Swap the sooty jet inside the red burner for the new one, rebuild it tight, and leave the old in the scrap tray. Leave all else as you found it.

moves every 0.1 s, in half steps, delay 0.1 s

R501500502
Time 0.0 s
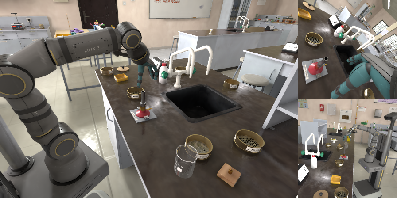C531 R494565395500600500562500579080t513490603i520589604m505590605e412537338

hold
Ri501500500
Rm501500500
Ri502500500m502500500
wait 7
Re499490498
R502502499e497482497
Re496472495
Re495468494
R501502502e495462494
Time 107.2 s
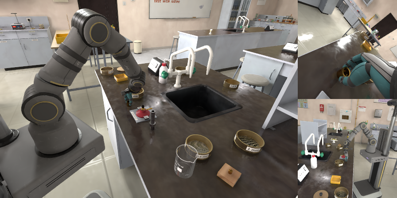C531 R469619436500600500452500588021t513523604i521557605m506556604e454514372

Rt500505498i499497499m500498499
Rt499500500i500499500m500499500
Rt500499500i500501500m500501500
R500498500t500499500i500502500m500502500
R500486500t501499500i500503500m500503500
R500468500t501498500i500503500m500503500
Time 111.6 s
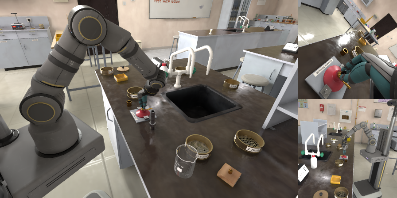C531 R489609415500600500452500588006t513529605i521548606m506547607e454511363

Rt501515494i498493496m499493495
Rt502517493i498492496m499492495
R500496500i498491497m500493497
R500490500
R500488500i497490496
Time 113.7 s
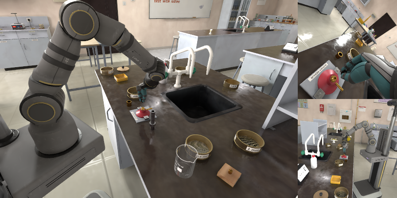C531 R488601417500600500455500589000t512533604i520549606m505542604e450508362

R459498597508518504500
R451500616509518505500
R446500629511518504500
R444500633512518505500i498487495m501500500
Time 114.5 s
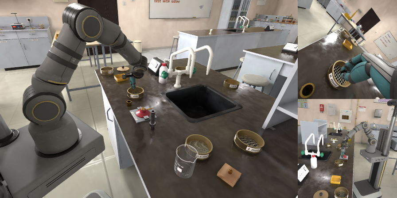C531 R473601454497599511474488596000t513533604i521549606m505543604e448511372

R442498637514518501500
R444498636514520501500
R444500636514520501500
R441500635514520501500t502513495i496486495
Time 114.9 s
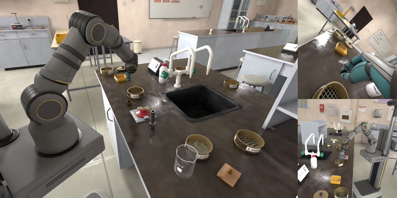C531 R463601476497598518485482597000t513533604i521549606m505543604e448515381

R441500635514518501500
R442500637514520501500i496485494m500500499
R445500637513520500500
R446500634514520498500
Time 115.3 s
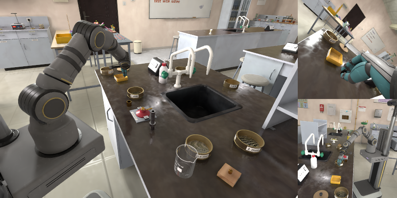C531 R454601498498597525495475597000t513533604i521549606m505543604e443523393

R448498627514518498500
R450500615514518498500
R457506596512518498500m500500501
R464516572509518498500
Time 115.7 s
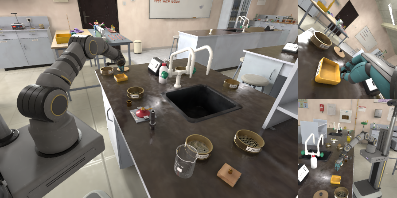C531 R447602518501595531505469595000t513533604i521549606m505543604e431535406

R475526547506516498500
R485532526503514497500
R493526511
R498514504
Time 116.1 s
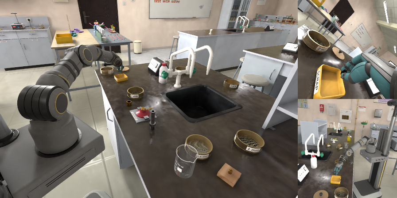C531 R442606525505594533514467593000t513533604i521548606m505543605e422549412

R501504502502502499500
hold
hold
hold
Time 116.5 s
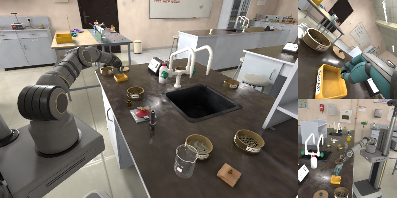C531 R442607526506594534514466593000t513533604i521548606m505543605e421550412

hold
hold
R503498497
hold
hold
R503498497
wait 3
R503510500
R501520502
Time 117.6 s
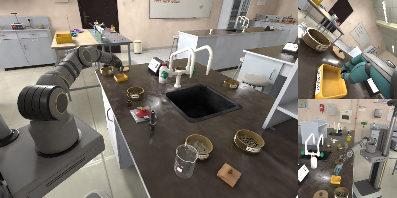C531 R443607526506594533514466593000t513533604i521548606m505543605e421549412

R504536505
R502546506
R504546505
R503540503
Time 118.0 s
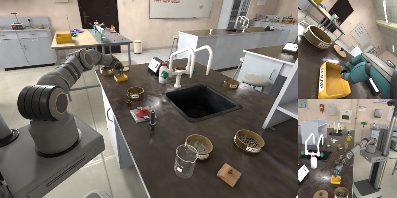C531 R443613527506594533514466593000t513533604i521548606m505543605e422556413

R503530503
R503522500
hold
R502506499
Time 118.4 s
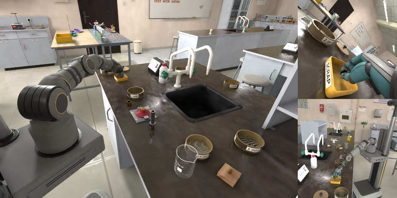C531 R443618527506594533514466593000t513533604i521548606m505543605e423559413

hold
hold
hold
Rt502506498i498493497
Rt501500500i500499500
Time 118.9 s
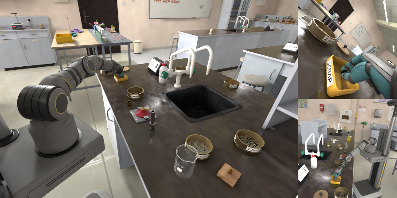C531 R443618527506594534514466593000t513533604i521548606m505543605e423560413

Rt500499500i500501500m500501500
R502498499t500498500i499501500m500502500
R502484499t499498500i499502499m500503500
R502466499t499497500m500504501
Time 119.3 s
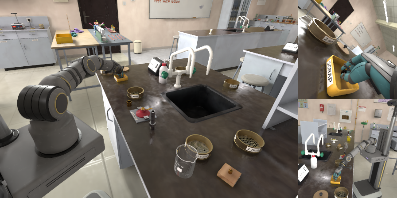C531 R443618527506594534514466593003t513531604i522551607m505543604e423560413

R502440499t500491500i500507499m500513501
R502422499500502500500t500492500i499506499
R505418491498508501500t500494500i499504499m500508500
R515426480498514501500t500498500i499500500
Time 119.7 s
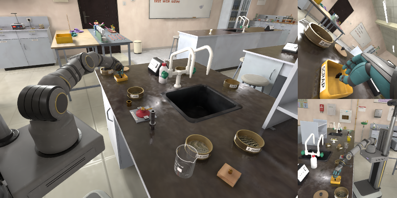C531 R443611527506594534514466593018t513525604i521556605m505554605e422555413

R526446460496518501500
R540464438493520501500
R555480413490522503500e481408469
R568490394488522505500
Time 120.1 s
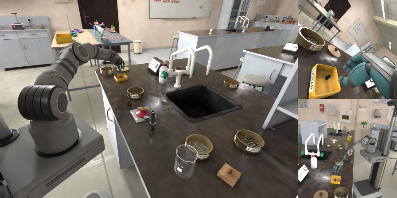C531 R446602522508595531522468592021t513522604i520556605m505556605e418544411

R574496380485522504500
R578498372484522506500
R580500368482522507500
R581500367482522507500
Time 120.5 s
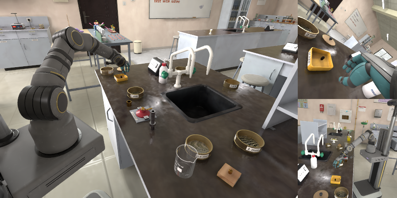C531 R457601505509597524534474591021t513522604i520556605m505556605e419528404

R583500368482522507500
R584500370484522508500
R585500368484522508500
R585500368485520507500
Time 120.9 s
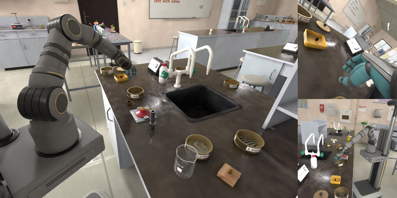C531 R471601482507599513547485587021t513522604i520556605m505556605e424516393

R583500368486520509500
R583500368486522509500
R583500368485522510500e515476464
R584500370486522509500e513482468
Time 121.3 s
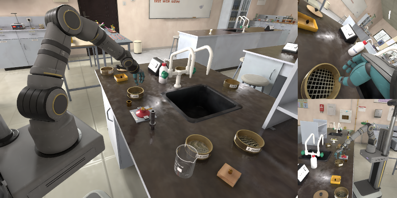C531 R483601463504600507556492583021t513522604i520556605m505556605e427511387

R584500370491522508500
R581500369494522505500
R580500368497522503500
R580500368498520501500
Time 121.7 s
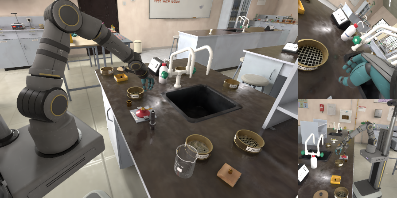C531 R496601442500600501566500576021t513522604i520556605m505556605e431508381

R581500369500520500500
R581500369500520500500
R581500369499522498500
R581500369499522498500
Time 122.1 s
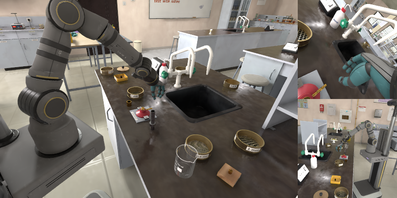C531 R508601422500600500574500568021t513522604i520556605m505556605e437506373

R583500368500522500500
R580500368500522500500e536506480
R580500368500522500500
R581500369500522500500
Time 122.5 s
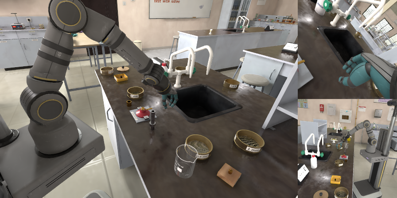C531 R521601401500600500581500558021t513522604i520556605m505556605e442506368

R581500369500522500500
R583500368500522500500
R581500369499520498500
R580500368499522498500
